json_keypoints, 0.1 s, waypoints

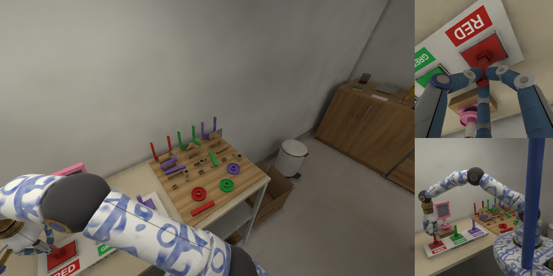R 486 397 979, 2 -3 -100, 87 49 0, 9, tips 0 -12 146, 11 5 146, -12 6 146. Base. Camera 9 101 1618, 62 -45 -65, -59 -81 0
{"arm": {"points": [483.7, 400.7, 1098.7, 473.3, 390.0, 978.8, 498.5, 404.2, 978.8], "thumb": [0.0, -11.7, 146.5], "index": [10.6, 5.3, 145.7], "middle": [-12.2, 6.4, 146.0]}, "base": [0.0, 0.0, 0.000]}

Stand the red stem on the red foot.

{"arm": {"points": [483.6, 400.4, 1098.3, 472.4, 389.2, 978.4, 499.2, 404.3, 978.4], "thumb": [0.0, -13.7, 146.4], "index": [11.5, 6.3, 145.7], "middle": [-12.9, 5.9, 145.7]}, "base": [0.5, -0.1, 0.000]}
